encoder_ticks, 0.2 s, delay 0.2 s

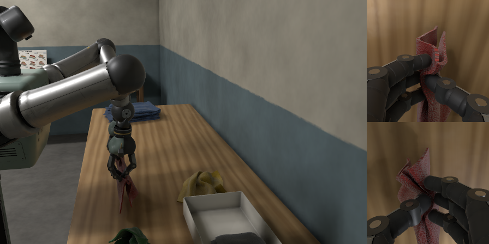R joints 112 13 -106 121 -68 17 17, 370 -13 147, -7 0 -100, -100 0 7, 2, tips 0 -6 143, 23 5 145, 0 14 148, -23 6 145. L joints 119 41 -116 135 -70 15 1, 366 176 147, -7 0 -100, 100 0 -7, 3, tips 0 6 143, 23 -5 144, 0 -15 147, -23 -7 144. Torso joints 705. Base. Camera 377 -1132 674, 18 94 -29, 98 -19 0
3326,2201,839,3420,1270,2243,2238,2,0,-6,143,23,5,145,0,14,148,-23,6,145,3398,2513,730,3583,1247,2216,2063,3,0,6,143,23,-5,144,0,-15,147,-23,-7,144,705,0,0,2048

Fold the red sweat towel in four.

3327,2202,840,3420,1269,2245,2238,0,0,4,139,23,2,144,0,2,143,-23,2,143,3399,2514,731,3583,1245,2218,2063,0,0,-2,138,23,-4,144,0,-4,144,-23,-4,143,705,0,0,2048
